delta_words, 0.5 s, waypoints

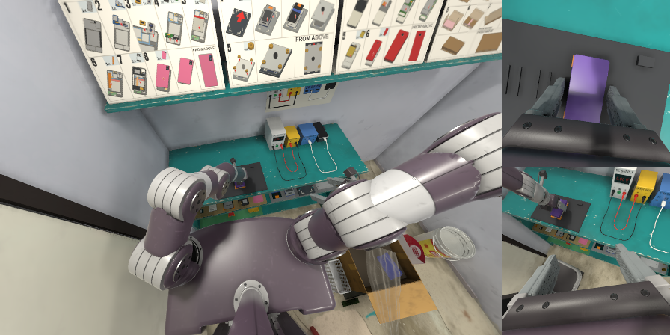R 278 602 268, -43 73 53, 76 -3 65, 94. L -79 891 473, -9 91 41, 98 0 21, 70. Base. Camera 928, 0 85 52, 100 0 0

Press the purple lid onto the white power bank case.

R right 0 L up 3 away 1 tipaway 0 close 4 B500500500
